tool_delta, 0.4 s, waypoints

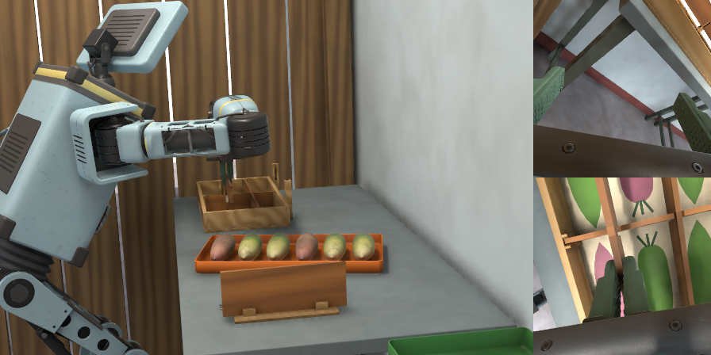R -134 477 2219, -4 96 29, 99 0 13, 5. L -536 591 2451, 96 27 -10, 7 -56 -83, 110. Base. Camera 585, -1 21 98, 100 5 0

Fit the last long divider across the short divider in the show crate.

R498501508500500500495 B500500500
